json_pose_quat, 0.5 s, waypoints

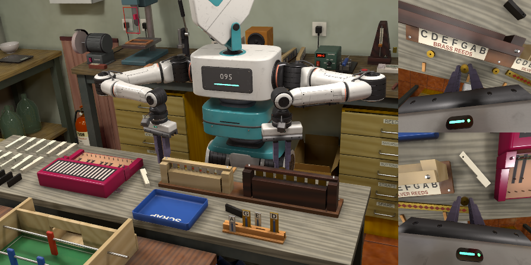R 346 -191 44, -1 0 -100, -22 -97 0, 24. L 337 266 77, 0 -1 -100, 41 -91 0, 24. Base. Camera 1779 690 906, -81 -41 -41, -42 91 -8
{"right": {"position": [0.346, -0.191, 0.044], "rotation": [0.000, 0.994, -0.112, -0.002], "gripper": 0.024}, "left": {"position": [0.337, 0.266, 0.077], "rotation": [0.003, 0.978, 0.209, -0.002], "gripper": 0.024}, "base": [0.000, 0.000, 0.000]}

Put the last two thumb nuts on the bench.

{"right": {"position": [0.347, -0.196, 0.015], "rotation": [0.000, 0.989, -0.150, -0.002], "gripper": 0.000}, "left": {"position": [0.336, 0.294, 0.017], "rotation": [0.003, 0.999, 0.054, 0.004], "gripper": 0.000}}
